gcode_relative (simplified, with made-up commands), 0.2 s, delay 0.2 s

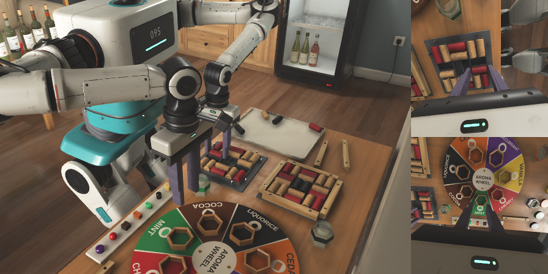R 400 -300 167, 0 0 -100, -17 -99 0, 40. L 315 39 30, 0 0 -100, -100 8 0, 52. Base. Camera 688 -773 668, -38 75 -55, 89 45 -1

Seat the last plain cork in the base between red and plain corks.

T2 G91 G1 X1.9 Y9.8 Z13.1 A0.0 B0.0 C-1.7 S51.9
